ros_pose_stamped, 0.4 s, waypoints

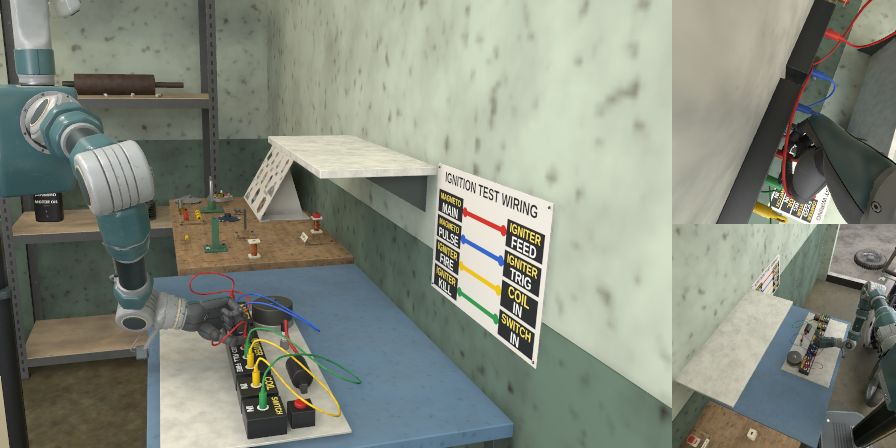R 298 -446 57, 50 -79 -35, 85 53 0, 0, tips 12 37 105, 18 57 109, 6 45 63, -10 43 56, -22 41 51. Base. Camera -232 -1448 584, 57 78 -25, 81 -59 2
pose: {position: {x: 0.2983, y: -0.4455, z: 0.0571}, orientation: {x: 0.398, y: 0.720, z: -0.273, w: 0.499}}
gripper: {position: 0.0000}
thumb: {thumb_x: 0.0123, thumb_y: 0.0374, thumb_z: 0.1048}
index: {index_x: 0.0184, index_y: 0.0569, index_z: 0.1085}
middle: {middle_x: 0.0062, middle_y: 0.0454, middle_z: 0.0629}
ring: {ring_x: -0.0101, ring_y: 0.0430, ring_z: 0.0559}
little: {little_x: -0.0223, little_y: 0.0415, little_z: 0.0508}
base: {forward: 0.0000, left: 0.0000, turn_left: 0.000}

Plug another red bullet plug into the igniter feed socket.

pose: {position: {x: 0.2935, y: -0.4463, z: 0.0431}, orientation: {x: 0.396, y: 0.725, z: -0.277, w: 0.491}}
thumb: {thumb_x: 0.0209, thumb_y: 0.0621, thumb_z: 0.0866}
index: {index_x: 0.0246, index_y: 0.0304, index_z: 0.0874}
middle: {middle_x: 0.0063, middle_y: 0.0453, middle_z: 0.0630}
ring: {ring_x: -0.0103, ring_y: 0.0424, ring_z: 0.0563}
little: {little_x: -0.0214, little_y: 0.0419, little_z: 0.0508}
